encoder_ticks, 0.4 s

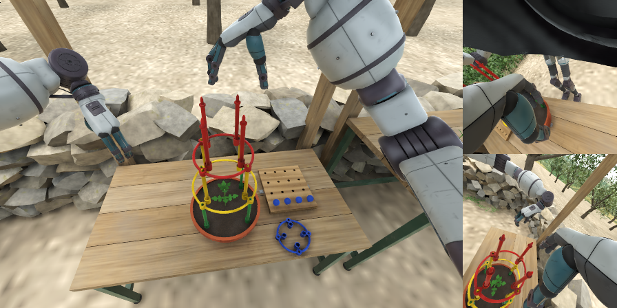R joints 82 25 -41 101 86 -95 -12, 635 11 683, -1 0 -100, 20 98 0, 119, tips 22 -13 152, 33 130 154, 9 128 155. L joints 91 69 -80 96 124 -96 -98, 546 393 483, -2 -1 -100, 60 80 -2, 56, tips 22 -19 153, 33 -96 154, 9 -96 154. Torso joints 548. Head 3 46. Camera 136 4 909, 70 4 -72, 5 -100 0
2985,2330,1576,3193,3025,963,1916,119,22,-13,152,33,130,154,9,128,155,3079,2829,1132,3139,3455,956,939,56,22,-19,153,33,-96,154,9,-96,154,548,2081,2570

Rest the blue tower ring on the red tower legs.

2981,2345,1586,3206,3035,957,1917,109,21,-3,153,34,122,155,9,125,154,3079,2829,1132,3141,3455,957,940,56,22,-20,153,33,-96,155,9,-96,154,548,2082,2570
